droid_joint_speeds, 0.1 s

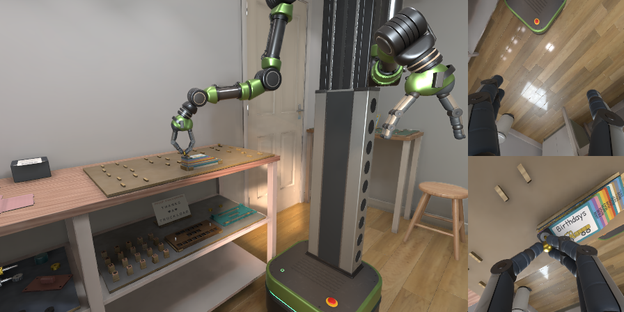R joints 19 5 79 -9 -45 -166, 531 -386 96, 0 0 -100, -88 48 0, 5, tips 0 -12 145, 12 9 147, -12 11 146. L joints 22 -12 116 -42 -110 -89, 321 391 213, 0 0 -100, -58 82 0, 126, tips 0 75 145, 12 -74 147, -12 -74 147. Torso joints 839. Base. Camera 1018 530 295, -63 -75 -22, -76 65 -3

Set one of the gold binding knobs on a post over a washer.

[0.10, 0.00, 0.00, 0.09, 0.01, -0.14, 1.00, 0.000, 0.000, 0.000, 0.000, 0.000, 0.000, 0.000, 0.000, 0.000, 0.00, 0.00, 0.00, 0.00, 0.00, 0.00, 0.00, 0.000, 0.000, 0.000, 0.000, 0.000, 0.000, 0.000, 0.000, 0.000, 0.000, 0.000, 0.000, 0.00]
